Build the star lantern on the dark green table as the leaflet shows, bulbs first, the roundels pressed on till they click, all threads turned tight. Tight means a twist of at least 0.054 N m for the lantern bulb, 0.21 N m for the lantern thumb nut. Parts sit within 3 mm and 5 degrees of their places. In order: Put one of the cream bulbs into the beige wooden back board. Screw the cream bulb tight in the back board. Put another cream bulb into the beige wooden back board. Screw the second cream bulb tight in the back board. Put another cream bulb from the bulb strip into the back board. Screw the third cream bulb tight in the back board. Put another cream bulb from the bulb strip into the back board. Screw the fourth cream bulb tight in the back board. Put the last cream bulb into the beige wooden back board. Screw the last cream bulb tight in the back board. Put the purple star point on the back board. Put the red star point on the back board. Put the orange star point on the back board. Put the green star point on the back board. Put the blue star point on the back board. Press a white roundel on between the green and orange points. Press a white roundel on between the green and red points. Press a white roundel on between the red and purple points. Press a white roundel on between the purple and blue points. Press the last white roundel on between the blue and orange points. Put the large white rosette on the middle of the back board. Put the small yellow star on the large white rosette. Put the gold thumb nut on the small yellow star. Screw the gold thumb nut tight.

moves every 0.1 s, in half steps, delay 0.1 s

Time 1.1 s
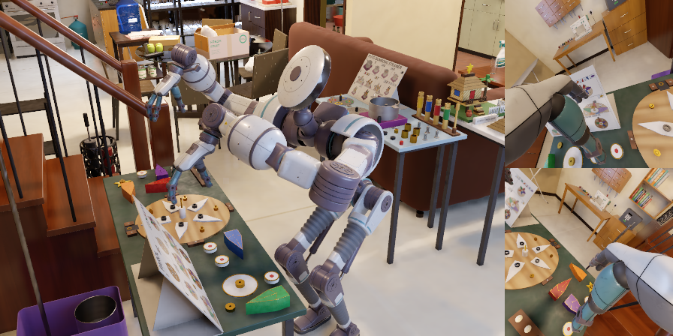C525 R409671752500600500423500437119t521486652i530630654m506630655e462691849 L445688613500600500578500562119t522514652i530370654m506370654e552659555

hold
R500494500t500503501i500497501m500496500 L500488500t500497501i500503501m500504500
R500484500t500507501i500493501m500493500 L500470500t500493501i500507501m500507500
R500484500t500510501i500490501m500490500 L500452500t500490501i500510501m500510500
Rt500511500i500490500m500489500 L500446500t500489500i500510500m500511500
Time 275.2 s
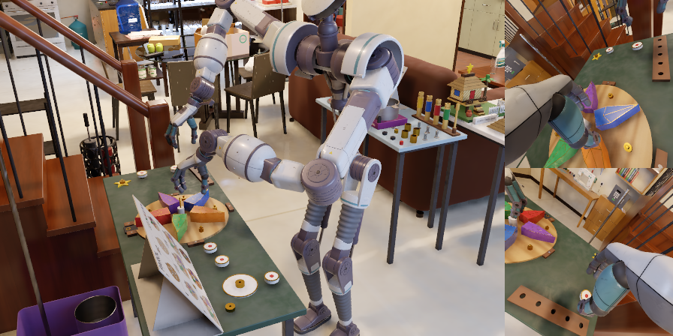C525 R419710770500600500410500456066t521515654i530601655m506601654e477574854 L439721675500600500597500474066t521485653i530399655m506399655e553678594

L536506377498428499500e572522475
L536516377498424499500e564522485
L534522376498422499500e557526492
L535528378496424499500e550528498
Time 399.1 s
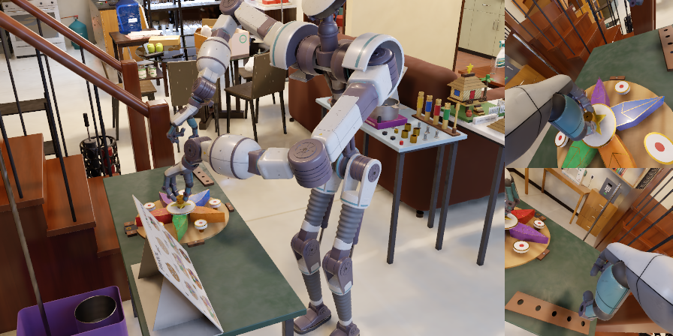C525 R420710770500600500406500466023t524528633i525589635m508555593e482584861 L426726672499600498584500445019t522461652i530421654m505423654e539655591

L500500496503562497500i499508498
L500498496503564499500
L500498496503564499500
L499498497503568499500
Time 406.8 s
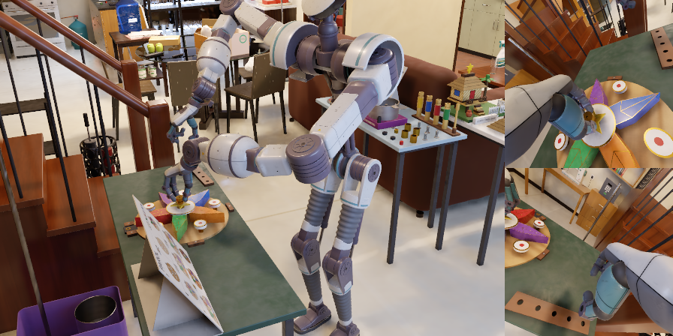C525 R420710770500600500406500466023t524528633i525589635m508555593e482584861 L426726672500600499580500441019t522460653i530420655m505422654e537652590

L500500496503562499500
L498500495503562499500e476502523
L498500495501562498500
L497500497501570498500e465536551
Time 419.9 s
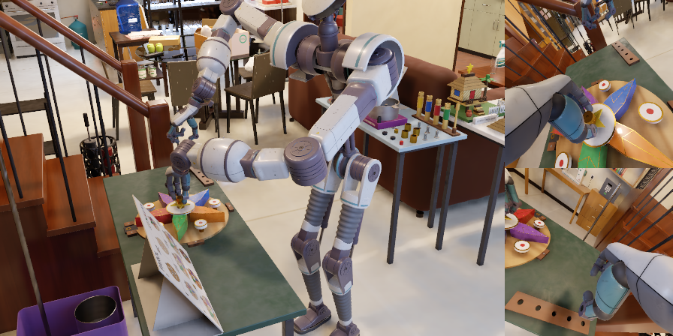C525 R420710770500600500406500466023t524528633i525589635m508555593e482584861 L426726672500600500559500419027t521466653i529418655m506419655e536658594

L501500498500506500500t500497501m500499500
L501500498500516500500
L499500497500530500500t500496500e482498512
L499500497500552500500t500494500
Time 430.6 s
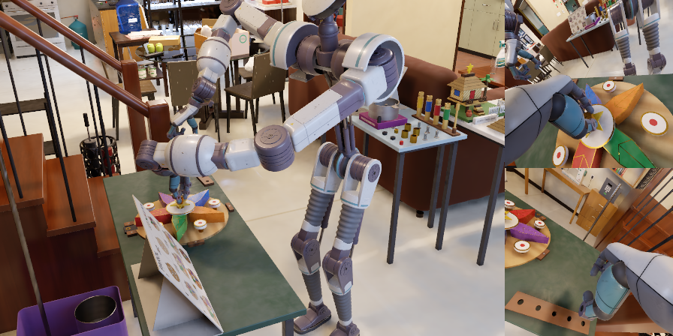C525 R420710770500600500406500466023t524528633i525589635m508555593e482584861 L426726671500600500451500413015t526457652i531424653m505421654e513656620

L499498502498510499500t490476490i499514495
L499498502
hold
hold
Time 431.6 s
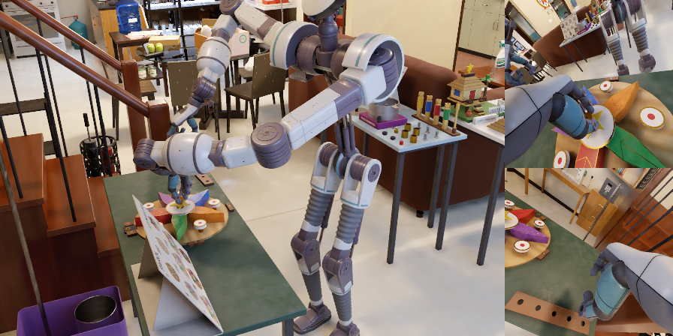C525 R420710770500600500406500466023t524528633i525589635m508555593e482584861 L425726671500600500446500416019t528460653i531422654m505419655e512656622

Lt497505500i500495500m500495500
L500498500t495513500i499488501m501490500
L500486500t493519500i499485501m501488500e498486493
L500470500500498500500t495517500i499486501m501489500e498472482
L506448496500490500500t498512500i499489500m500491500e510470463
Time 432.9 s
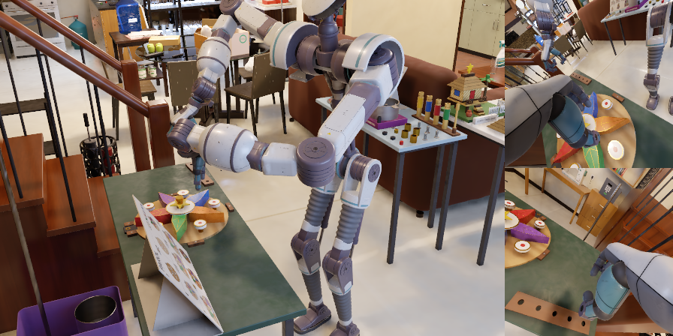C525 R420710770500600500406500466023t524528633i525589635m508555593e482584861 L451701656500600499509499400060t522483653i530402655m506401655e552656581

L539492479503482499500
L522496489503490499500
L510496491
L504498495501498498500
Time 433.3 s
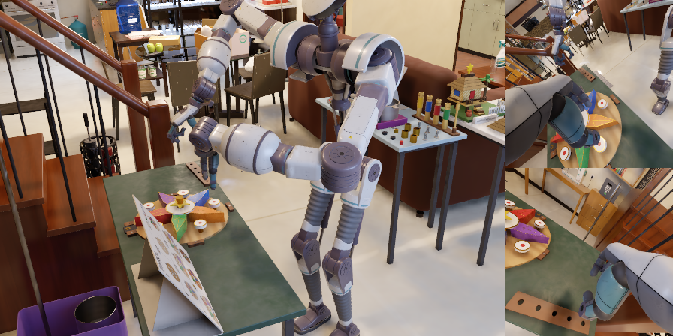C525 R420710770500600500406500466023t524528633i525589635m508555593e482584861 L459699652500600500522500402060t522483653i530402655m506401655e561656577

hold
L502500501
hold
hold
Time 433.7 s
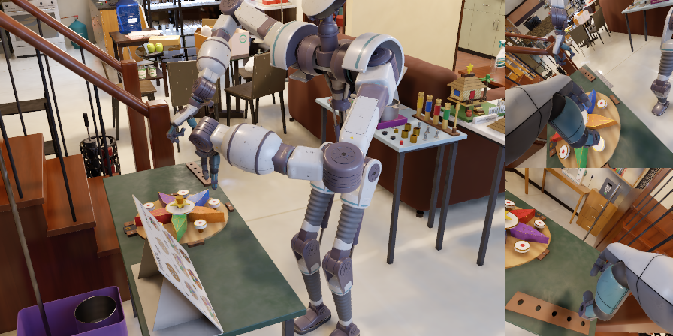C525 R420710770500600500406500466023t524528633i525589635m508555593e482584861 L459699651500600500522500403060t522483653i530402655m506401655e561656577

hold
hold
hold
hold
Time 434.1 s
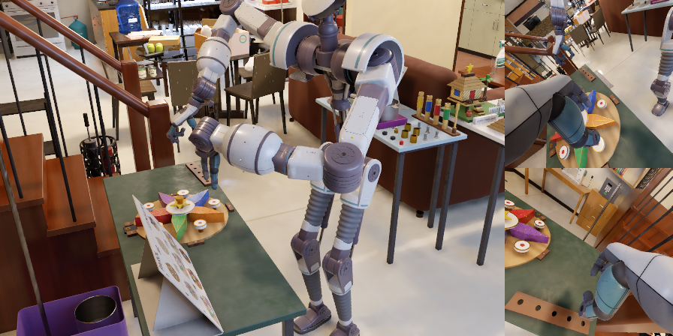C525 R420710770500600500406500466023t524528633i525589635m508555593e482584861 L459699651500600500522500403060t522483653i530402655m506401655e561656577

hold
hold
hold
hold
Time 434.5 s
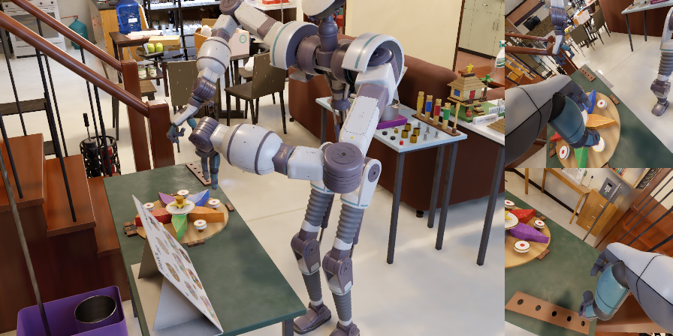C525 R420710770500600500406500466023t524528633i525589635m508555593e482584861 L459699651500600500522500403060t522483653i530402655m506401655e561656577

done
